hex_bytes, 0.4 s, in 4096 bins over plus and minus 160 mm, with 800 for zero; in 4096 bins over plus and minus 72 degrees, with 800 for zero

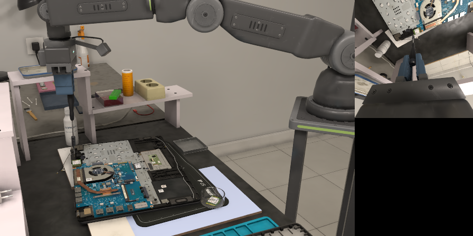R -267 261 865, 0 100 0, 11 0 -99, 13. Camera 477, 0 36 93, 100 0 0

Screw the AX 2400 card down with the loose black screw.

82282C80580E7F82E4ED9
